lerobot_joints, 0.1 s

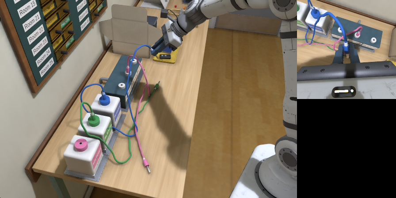R joints 25 23 101 52 44 74, 657 -141 262, 56 35 -76, 67 -73 16, 14. Torso joints 484. Camera 173 573 825, 42 -59 -69, -81 -59 1
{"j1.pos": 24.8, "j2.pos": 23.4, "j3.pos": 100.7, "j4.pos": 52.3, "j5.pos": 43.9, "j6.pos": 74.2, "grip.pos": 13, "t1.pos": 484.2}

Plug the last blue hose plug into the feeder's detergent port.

{"j1.pos": 21.7, "j2.pos": 24.5, "j3.pos": 103.2, "j4.pos": 69.3, "j5.pos": 40.8, "j6.pos": 66.9, "grip.pos": 0, "t1.pos": 484.2}
